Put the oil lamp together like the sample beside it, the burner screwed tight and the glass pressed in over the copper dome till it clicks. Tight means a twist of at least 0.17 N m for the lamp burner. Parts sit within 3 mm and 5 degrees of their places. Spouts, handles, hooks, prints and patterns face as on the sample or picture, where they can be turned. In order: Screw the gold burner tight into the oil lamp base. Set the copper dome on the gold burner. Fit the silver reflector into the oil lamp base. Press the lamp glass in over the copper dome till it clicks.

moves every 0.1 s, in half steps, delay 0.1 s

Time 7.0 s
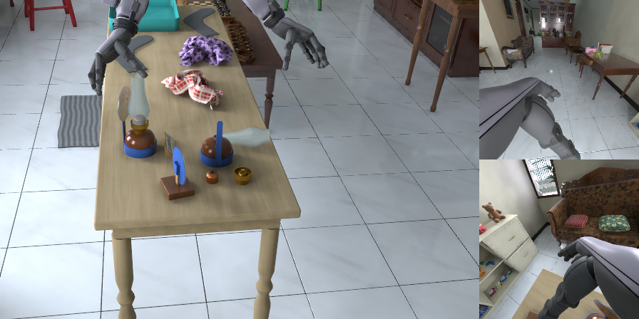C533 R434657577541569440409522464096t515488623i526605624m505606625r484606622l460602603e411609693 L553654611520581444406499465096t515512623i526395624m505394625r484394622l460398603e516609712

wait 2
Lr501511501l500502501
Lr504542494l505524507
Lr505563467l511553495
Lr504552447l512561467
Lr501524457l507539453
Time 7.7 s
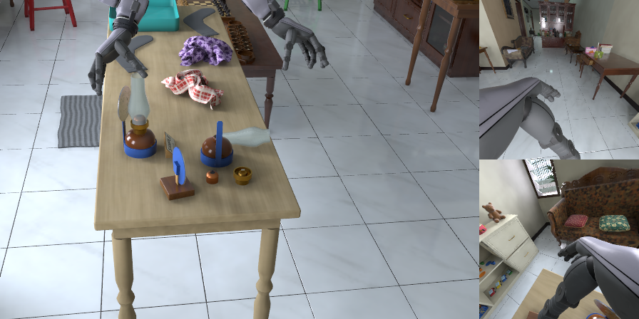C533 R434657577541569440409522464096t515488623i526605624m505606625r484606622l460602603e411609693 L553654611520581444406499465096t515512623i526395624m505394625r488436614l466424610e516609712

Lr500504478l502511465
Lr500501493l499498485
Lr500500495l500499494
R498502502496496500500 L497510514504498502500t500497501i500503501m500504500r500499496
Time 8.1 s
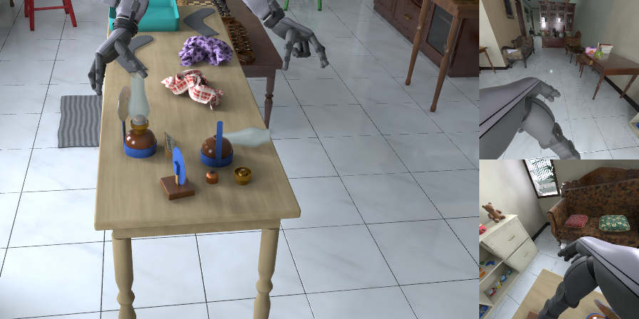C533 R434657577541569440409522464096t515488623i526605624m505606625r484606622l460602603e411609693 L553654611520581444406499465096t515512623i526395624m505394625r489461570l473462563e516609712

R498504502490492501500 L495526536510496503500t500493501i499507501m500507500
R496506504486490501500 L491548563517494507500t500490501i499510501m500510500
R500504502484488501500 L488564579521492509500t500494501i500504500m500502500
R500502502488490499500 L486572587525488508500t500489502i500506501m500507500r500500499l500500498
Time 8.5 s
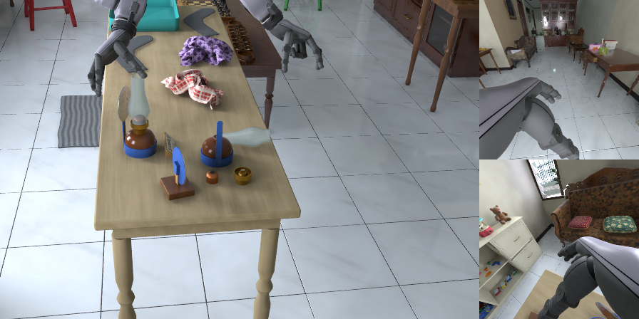C533 R434657578543565438411519458096t515488623i526605624m505606625r484606622l460602603e409609695 L552659618519584450407499463089t515505624i525402626m505401625r489460566l473462560e516609715

R500500502 L485572591527488508500t500499500i500501500m500502500r500501500l500500499
L483570592527488510500t500498500i500503500m500505500
L485570593525488510500t500501499i500501499l500500501
L485568591525488510500t500490501i500504501m500507500r500499499l500500499
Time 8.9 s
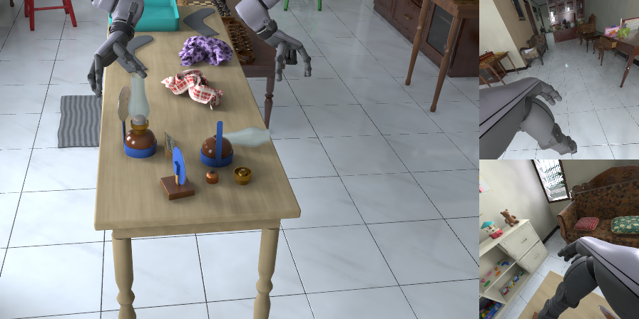C533 R434657578546562436413517454096t515488623i526605624m505606625r484606622l460602603e407609697 L548674637517593467411500455079t515500625i525406626m505405625r489460566l473462559e515609722

L483566594527490510500t501474500i499511501m500514499r500500497l500500498
L483564592527490512500t500502500i500499500m500499500r500499500l500500501
L481566596527488512500t500509499r500500501
L486556583523488510500l500500502
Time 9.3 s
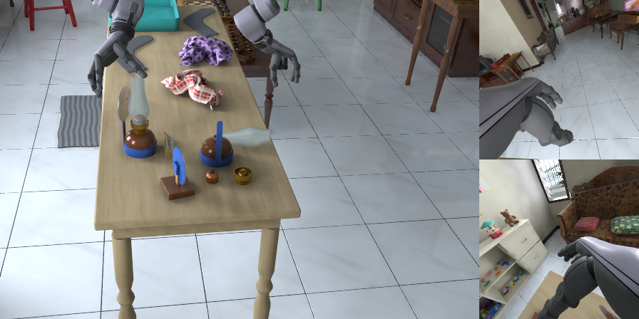C533 R434657578546562436413517454096t515488623i526605624m505606625r484606622l460602603e407609697 L544688657511598486414502449055t516484626i524413627m505415625r489460564l473462558e515608727

L489542565519492509500i500498499
L495524538511496507500t500502499
hold
hold
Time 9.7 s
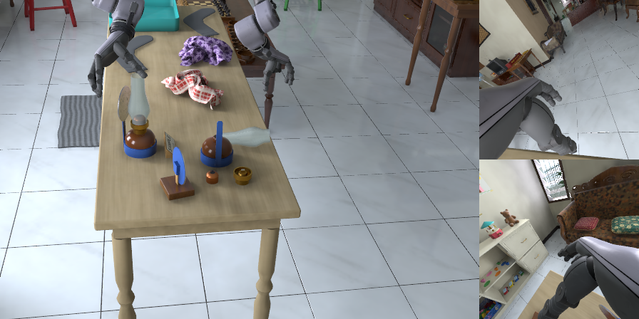C533 R434657578546562436413517454096t515488623i526605624m505606625r484606622l460602603e407609697 L542697672506600499417504444077t515499625i525407625m505407625r489460566l473462560e517608728

L500500498
hold
B502499501
B507496502
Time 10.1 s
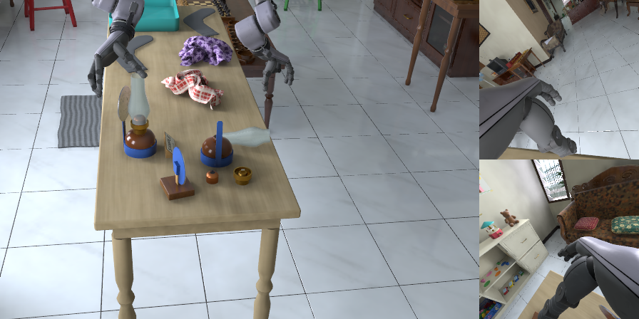C533 R434657578546562436413517454096t515488623i526605624m505606625r484606622l460602603e407609697 L542698672505600499417504444077t515500624i525407625m505407625r489460566l473462560e517608729

B514492504
B522487506
B529483509
B535480511
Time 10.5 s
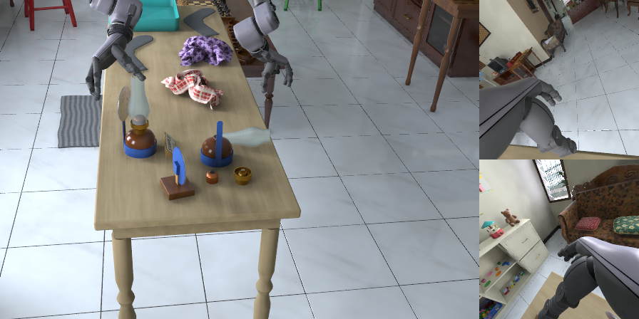C533 R433657572547562437414517453096t515488623i526605624m505606625r484606622l460602603e405609691 L540698668505600499418504443077t515500624i525407625m505407625r489460566l473462560e515608724

B541477513
B548473515
B552471516
B556469517
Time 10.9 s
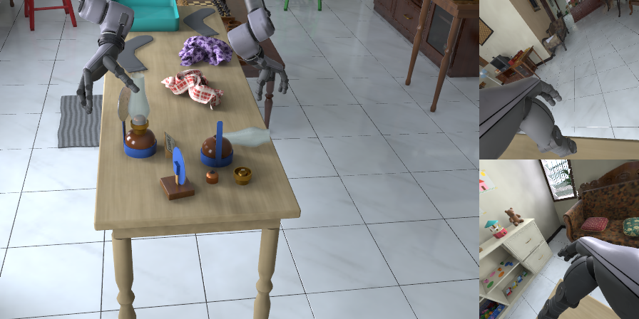C533 R432657553549562439415517450096t515488623i526605624m505606625r484606622l460602603e400609671 L535698652505600499420504440077t515500624i525407625m505407625r489460566l473462560e508608708

B560467518
B561466519
B563465520
L500500502502500500500 B566463520
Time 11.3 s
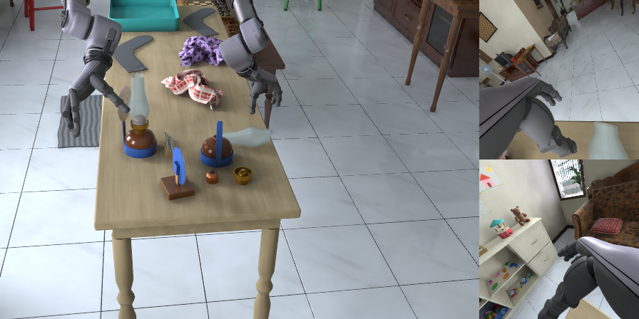C533 R431657526552562441418517445096t515488623i526605624m505606625r484606622l460602603e393609642 L529698630505600500423504436077t515500624i525407625m505407625r489460566l473462560e499608684

B566463520
B564464520
B562465520
B561466519
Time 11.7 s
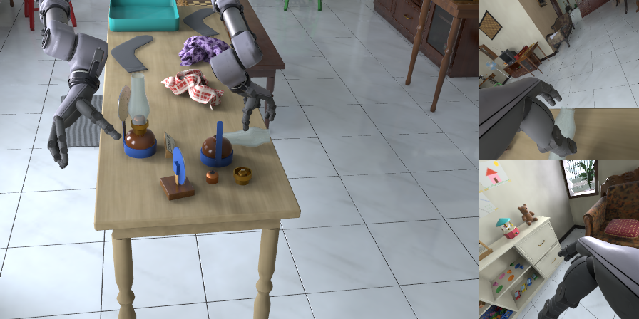C533 R431657495556562444421517441096t515488623i526605624m505606625r484606622l460602603e387609609 L523698605505600501427504432077t515500624i525407625m505407625r489460566l473462560e490608657

B556469517
B552471515
B547473514
B542476513
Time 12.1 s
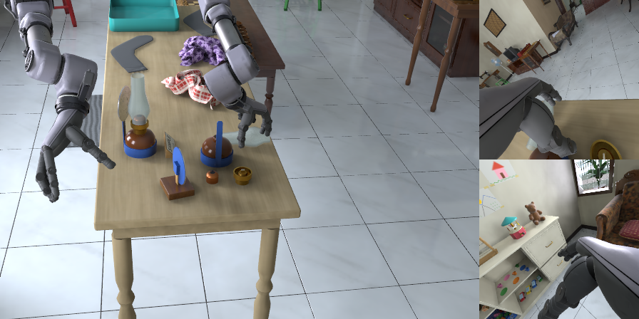C533 R434657468558562447425517437096t515488623i526605624m505606625r484606622l460602603e383609579 L520698583505600501431504428077t515500624i525407625m505407625r489460566l473462560e484608633

B536480512
B530483509
B522487507
B516491505
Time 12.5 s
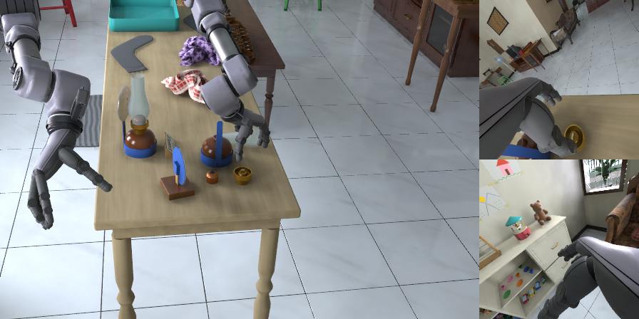C533 R436657451560562449427517434096t515488623i526605624m505606625r484606622l460602603e381609560 L518698568505600501433504426077t515500624i525407625m505407625r489460566l473462560e481608617

B508496502
hold
hold
hold
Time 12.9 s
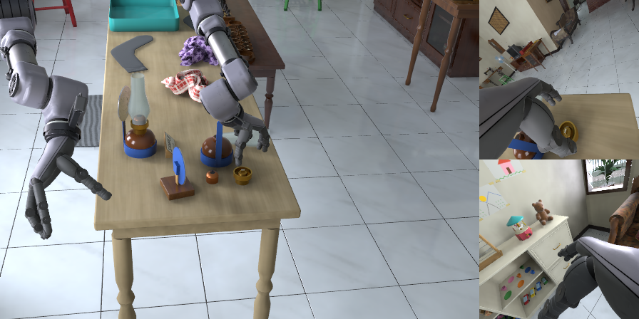C533 R436657446561562450427517434096t515488623i526605624m505606625r484606622l460602603e381609555 L517698564505600501434504425077t515500624i525407625m505407625r489460566l473462560e480608612

hold
L498500502
L493504511498494504500
L485508517498490506500
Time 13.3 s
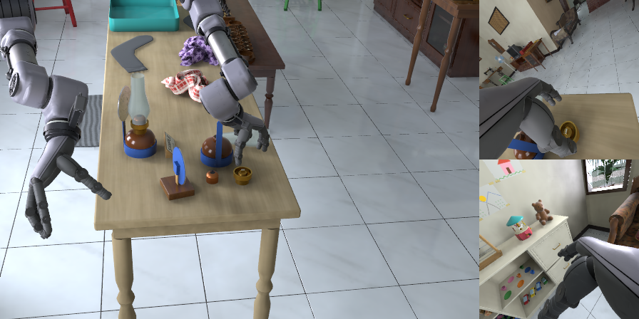C533 R436657446560562450427517434096t515488623i526605624m505606625r484606622l460602603e381609555 L517698565505600501434504425077t515500624i525407625m505407625r489460566l473462560e480608613

L484514523498488506500
L484518521498488506500
L489518515
L496514506500496502500
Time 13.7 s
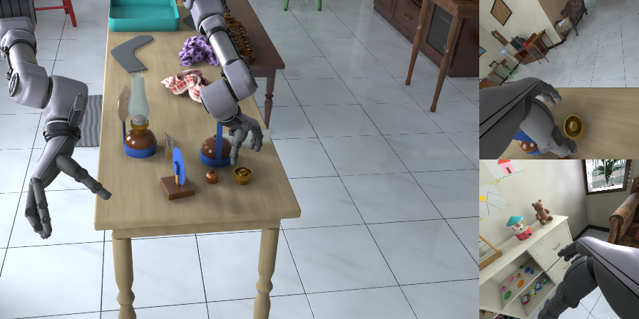C533 R436657446560562450427517434096t515488623i526605624m505606625r484606622l460602603e381609555 L514701569500600500440500420077t515500624i525407625m505407625r489460566l473462560e481608615

L498508500500498500500
L500504498
L500502500
hold
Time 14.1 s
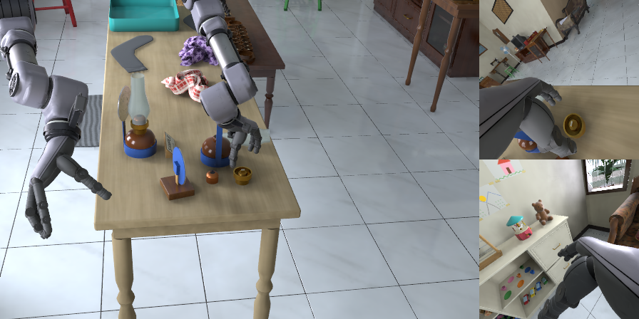C533 R436657446560562450427517434096t515488623i526605624m505606625r484606622l460602603e381609555 L513702569500600500441500419077t515500624i525407625m505407625r489460566l473462560e481608614

hold
hold
L500520500t500497500i500503500m500502500
L500540500t500494500i499506500m500505500
L500550498t500491500i499509500m500508500
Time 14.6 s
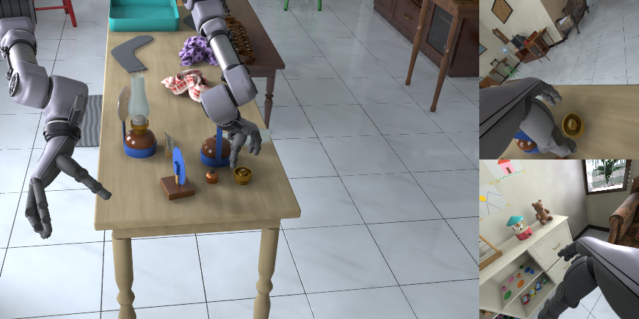C533 R436657446560562450427517434096t515488623i526605624m505606625r484606622l460602603e381609555 L513705569500600500441500419075t515498624i525408625m505408625r489460566l473462560e481608613

L500546498t500489500i499510500m500510500
L500538500t500489500i499511500m500511500
L500526500t500489500i499511500m500511500
L500512500t500494500i500503500
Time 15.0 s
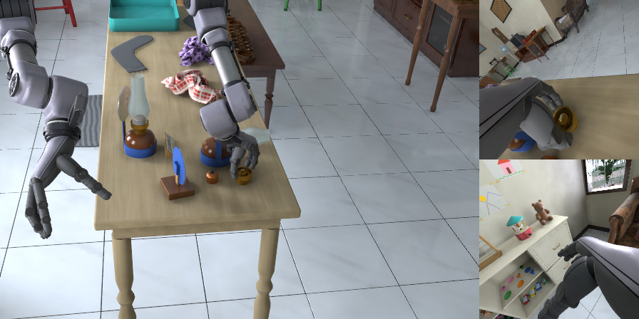C533 R436657446560562450427517434096t515488623i526605624m505606625r484606622l460602603e381609555 L513714569500600500441500419050t515486624i523421625m505420625r489460566l473462560e484609606

Lt500496500i500502500m500501500l500500499
Lt501488498i500505499m500503498r500500497l500500497
Lt502480496i499510498m500507497
Lr500500497
Lt502479496i499513498m500511498r500500497l500500498
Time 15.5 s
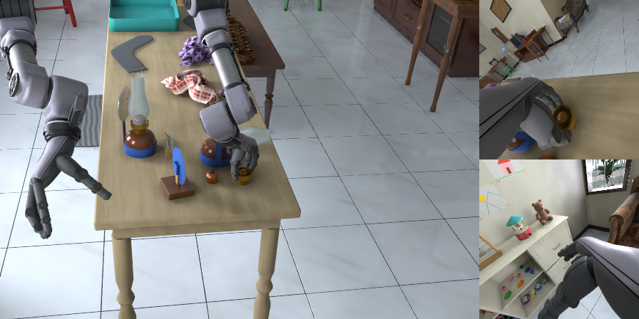C533 R436657446560562450427517434096t515488623i526605624m505606625r484606622l460602603e381609555 L513715569500600500441500419044t515482624i523423625m505423625r489460564l473462557e484609604

Ll500500498
Lr500500497l500500498
Lr500499497l500500498
hold
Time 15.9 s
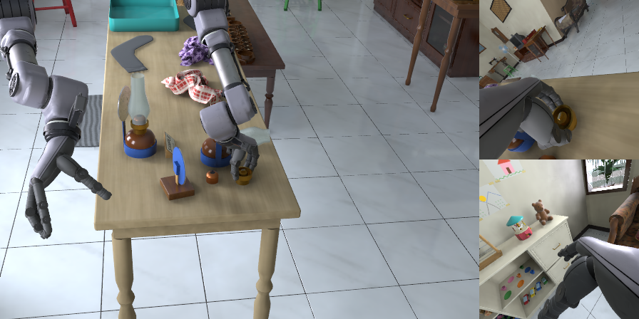C533 R436657446560562450427517434096t515488623i526605624m505606625r484606622l460602603e381609555 L513715569500600500441500419043t515482624i523423625m505424625r489460560l473462555e484609604

L502498502r500499497l500499498
L505482508
L511462517500498498500
L517446543502496494500m500509498r500499499l500499498
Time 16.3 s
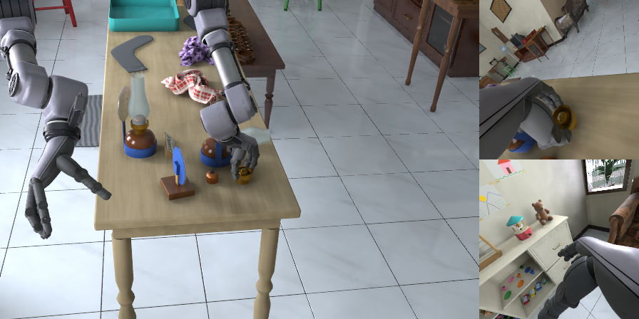C533 R436657446560562450427517434096t515488623i526605624m505606625r484606622l460602603e381609555 L514714569500600500441500419043t515483624i523424625m505424625r488459557l473462553e484609606

L521440567501494492500
L510442585503492492500
L499444592505492490500
L479448596507490489500
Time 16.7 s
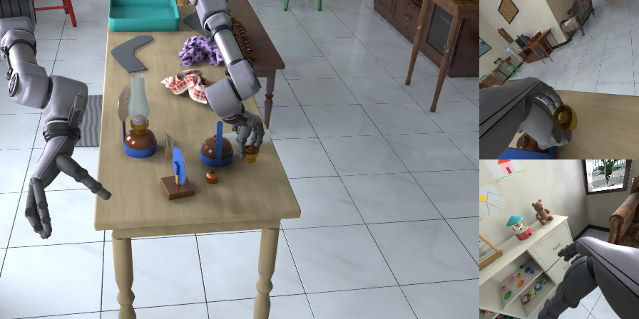C533 R436657446561562450427517434096t515488623i526605624m505606625r484606622l460602603e381609555 L517702581505600501445504417043t515482624i523423625m505425625r488458556l472461551e483606622

L460454589505490492500
L437464569502490500500
L419474546498490506500
L420492508495494510500
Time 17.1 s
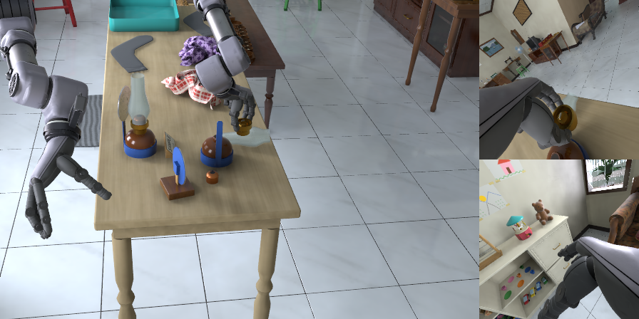C533 R436657446561562450427517434096t515488623i526605624m505606625r484606622l460602603e381609555 L510692599509599505451509414043t515482624i523423625m505425625r488458556l472461551e477599639

L436506479493498513500
L462512473493500511500
L480512479495500508500
L493508492
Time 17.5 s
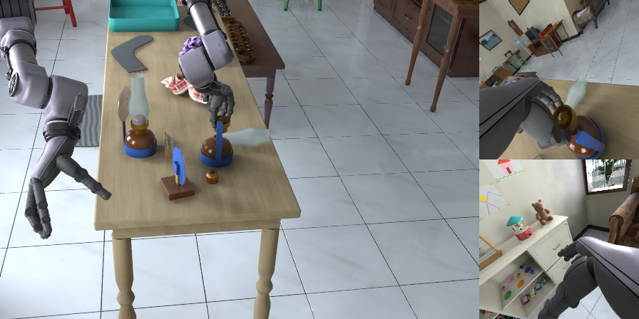C533 R436657446560562450427517434096t515488623i526605624m505606625r484606622l460602603e381609555 L496692597502600501453501412043t515482624i523423625m505425625r488458556l472461551e468597639

L498506496
hold
hold
hold
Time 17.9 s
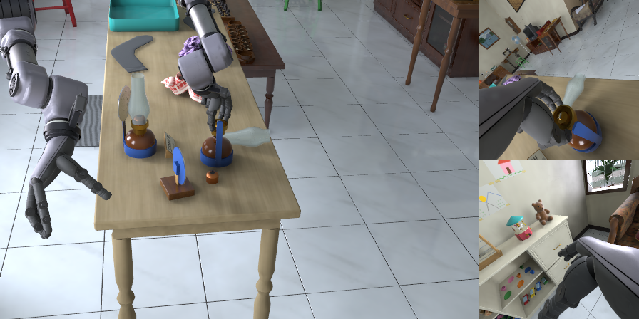C533 R436657446560562450427517434096t515488623i526605624m505606625r484606622l460602603e381609555 L495694596500600500453500412043t515482624i523423625m505425625r488458556l472461551e468597638

L500502500
L500506500
L498508500
L498508500
L498510502
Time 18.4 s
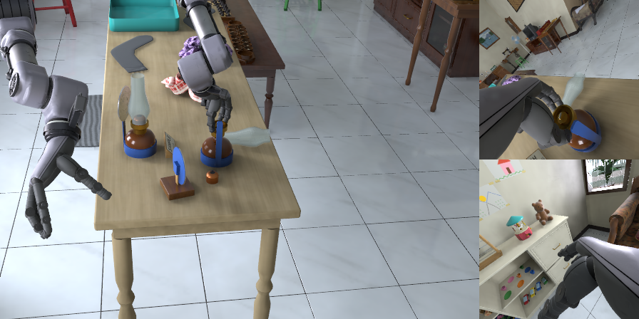C533 R436657446560562450427517434096t515488623i526605624m505606625r484606622l460602603e381609555 L495695596500600500452500412043t515482624i523423625m505425625r488458556l472461551e468598638

L500510500
L500510500
L500510500
L500510500
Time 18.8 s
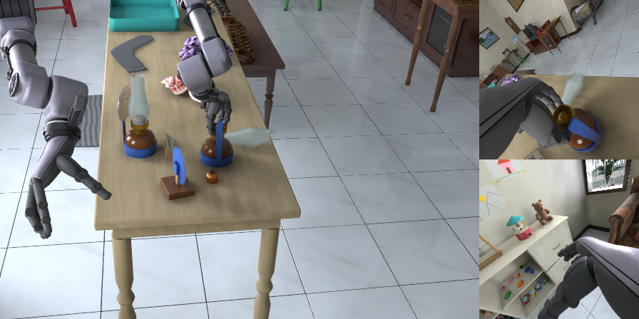C533 R436657446560562450427517434096t515488623i526605624m505606625r484606622l460602603e381609555 L495697597500600500452500412043t515482624i523423625m505425625r488458556l472461551e468598637

L500510500
L500508500
L500498500
hold
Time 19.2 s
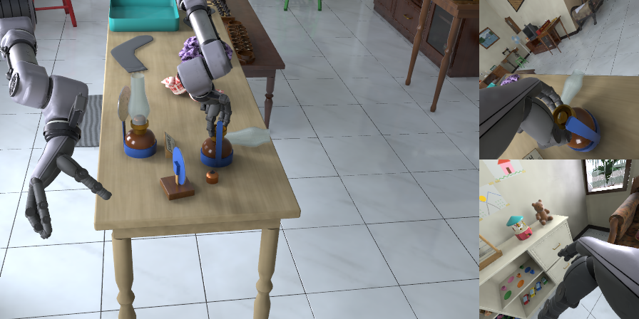C533 R436657446560562450427517434096t515488623i526605624m505606625r484606622l460602603e381609555 L495698596500600500453500412043t515483624i523424625m505425625r488458556l472461551e468599636

hold
hold
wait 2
L500504502500514500500
L500508502500534500500
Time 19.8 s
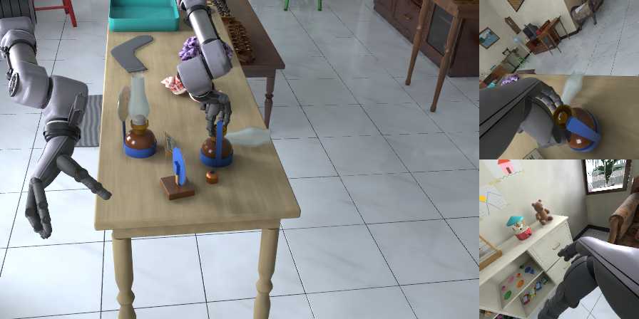C533 R436657446560562450427517434096t515488623i526605624m505606625r484606622l460602603e381609555 L495698596500600500453500412043t515482624i523423625m505425625r488458556l472461551e468599636

L502508502500570500500
L502508502500604500500
L502506502500622498500
L502506502498624498500
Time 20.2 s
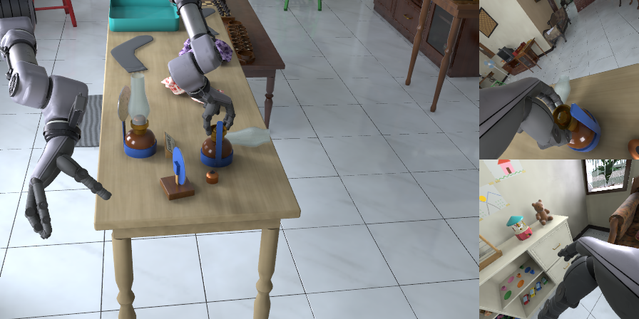C533 R436657446560562450427517434096t515488623i526605624m505606625r484606622l460602603e381609555 L495698597499600500419500442043t515483624i523424625m505426625r488458556l472461551e461594641

L502506502498628500500
L500506502500624500500
L500506500500608500500
L500506500498588500500
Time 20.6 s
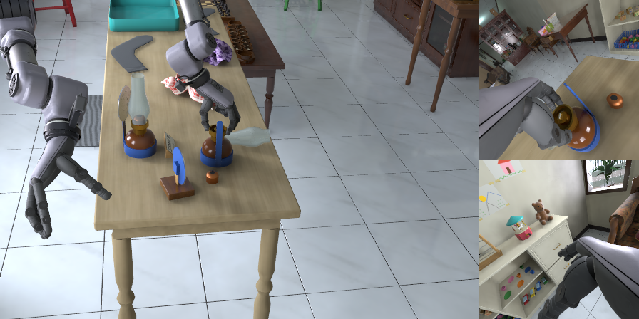C533 R436657446561562450427517434096t515488623i526605624m505606625r484606622l460602603e381609555 L496698597500600500403500525043t515483624i523424625m505426625r488458556l472461551e462585654

L500506502498550500500
L498506502498520500500
hold
hold
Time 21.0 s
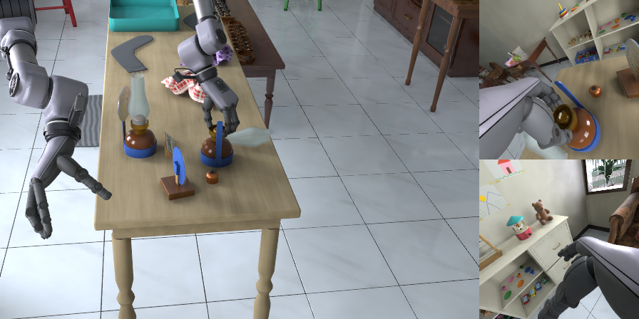C533 R436657446561562450427517434096t515488623i526605624m505606625r484606622l460602603e381609555 L496698597500600500421501561043t515483624i523424625m505426625r488458556l472461551e469582659

L498504500t501483497i499509499m500505499l500499500
L498500500502498500500t500494500i500503500m500502500
L498500500502496500500t500501500i500499500m500499500l500501500
L498500500500486500500l500501500
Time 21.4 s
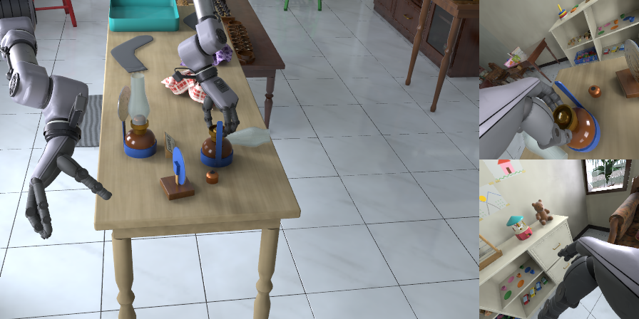C533 R436657446561562450427517434096t515488623i526605624m505606625r484606622l460602603e381609555 L496698597500600500421500561044t515483624i523423625m505425625r488458556l472460551e469582659

L500500500500450500500t500501500
L500500500500410500500i500499500m500499500
L498500498500390500500t501503500i500498500m500497500
L498500498500386500500t501505500i500496500m500495500r500501503l500501502
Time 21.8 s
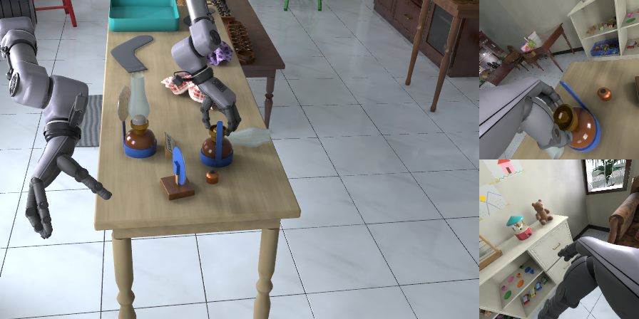C533 R436657446560562450427517434096t515488623i526605624m505606625r484606622l460602603e381609555 L496698597500600500405500531047t515485624i523421625m505424625r488458556l472461551e463584655

L500500498500384500500t500503500r500501505l500501505
L500500496502386500500i500498500r500501505l500502505
L500498496502386500500m500499500r500501506l500501505
L500498498502390500500r500501505l500500504
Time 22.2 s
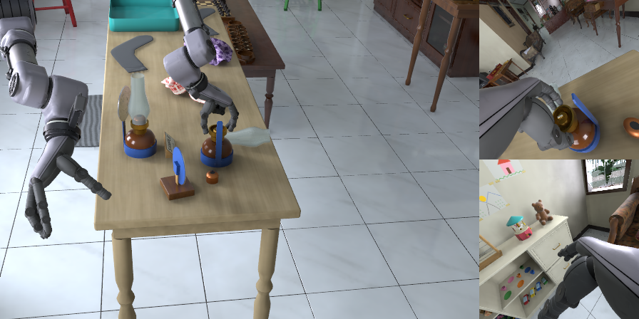C533 R436657446560562450427517434096t515488623i526605624m505606625r484606622l460602603e381609555 L495698597500600499412500453055t515489624i524418625m505419625r488459560l473462555e460592643

L502500500502426500500r500501504
L502500500502464502500
L498500500502488502500
hold
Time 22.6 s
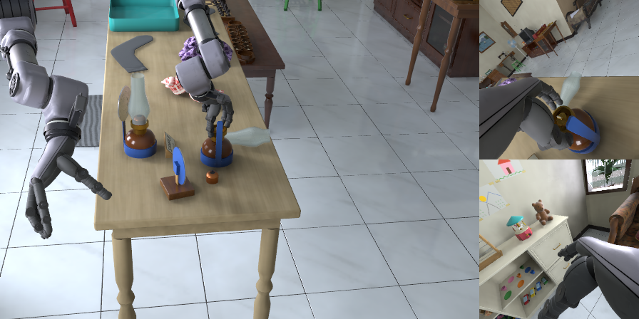C533 R436657446560562450427517434096t515488623i526605624m505606625r484606622l460602603e381609555 L496698597501600500449500414055t515489624i524418625m505419625r489460566l473462559e467598637

hold
hold
L502500500t500498500i500502500m500501500
L502500498t500495500i499505500m500505500
L502500498498502500500t500491500i499508500m500508500
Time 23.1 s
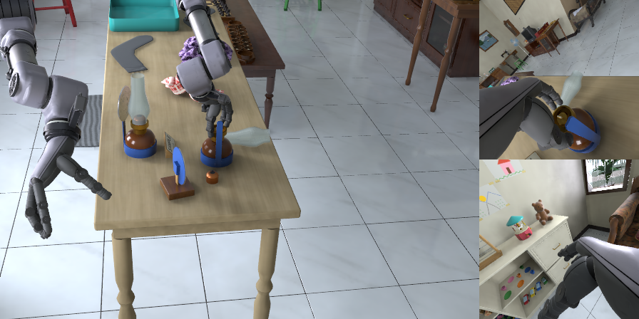C533 R436657446560562450427517434096t515488623i526605624m505606625r484606622l460602603e381609555 L495698596500600500450501413055t515488624i524418625m505419625r489460566l473462559e468599636

Lt500495500i500505500m500505500
L500500502500502500500t500501500i500505500m500499500
L500502500500504500500t500493499i500502500m500503499
L500504500500516500500t501484497i500506499m500507498r500500497l500500498
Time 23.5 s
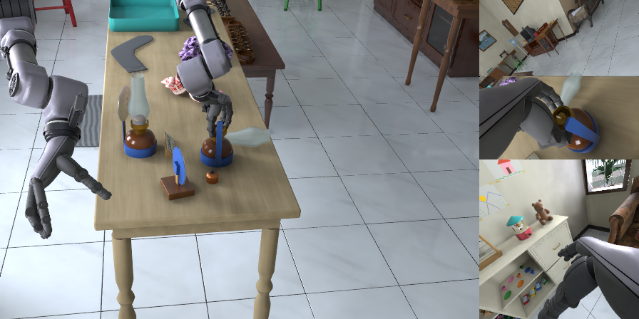C533 R436657446560562450427517434096t515488623i526605624m505606625r484606622l460602603e381609555 L496698596500600500449500414047t515485625i523424625m505423625r489460566l473462559e468599636

L498508500500534500500t502476495i499509498m500510497
L498508500500570500500t501478496m500509498r500500497l500500497
L500506500500602500500t501478495i499511498m500510498r500500497
L500504500500620500500l500500498
